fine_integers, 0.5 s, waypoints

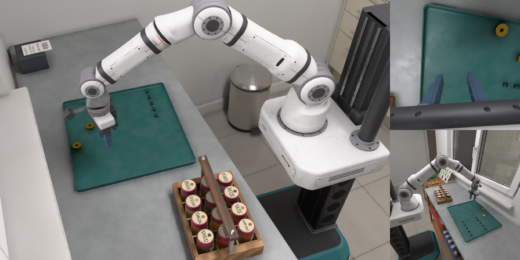R 689 -125 121, -1 1 -100, 24 -97 -1, 41. Base. Camera 714 812 1071, -23 -66 -71, -95 32 0
68927,-12516,12060,-31121,-3826,118,4095,0,0,0

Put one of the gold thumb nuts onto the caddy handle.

78296,-22101,7319,-31226,3585,32,4095,13,4,0
